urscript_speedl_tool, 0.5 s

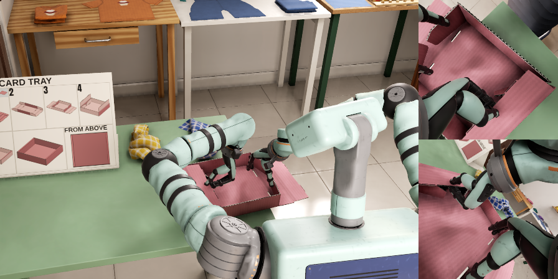R 179 919 1139, 3 100 -2, -58 3 81, 81, tips 13 -11 103, 18 89 104, 3 89 105. L 29 929 1100, -78 57 -27, -53 -82 -19, 0, tips 13 -27 103, 17 -38 104, 3 -37 105. Base. Camera 972, 2 57 82, 100 -3 0

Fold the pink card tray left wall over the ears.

speedl(in_tool([-0.069, 0.013, -0.005, 0.00, 0.00, 0.54]), a=5) # right
rq_move(0) # right
set_thumb([0.000, 0.000, 0.000]) # right
set_index([0.000, 0.000, 0.000]) # right
set_middle([0.000, 0.000, 0.000]) # right
speedl(in_tool([0.000, 0.000, 0.000, 0.00, 0.00, 0.00]), a=5) # left
rq_move(255) # left
set_thumb([0.000, 0.000, 0.000]) # left
set_index([0.000, 0.000, 0.000]) # left
set_middle([0.000, 0.000, 0.000]) # left
set_base([0.000, 0.000, 0.000])
